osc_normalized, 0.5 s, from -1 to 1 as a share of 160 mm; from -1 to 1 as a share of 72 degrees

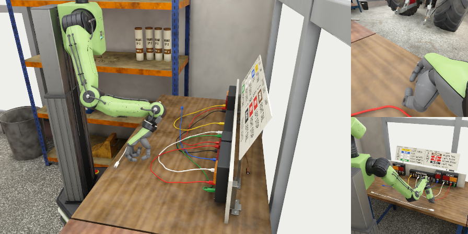R 367 -510 29, 16 -41 -90, -98 -15 -11, 7, tips 17 31 107, 18 63 108, 6 43 74, -10 40 66. Base. Camera 534 -1464 697, -2 90 -44, 100 2 0

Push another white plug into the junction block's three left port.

[0.000, 0.000, 0.000, 0.000, 0.000, 0.000, 0.84, 0.000, 0.000, 0.000, 0.000, 0.000, 0.000, 0.000, 0.000, 0.000, 0.000, 0.000, 0.000, -0.775, -0.038, 0.079]
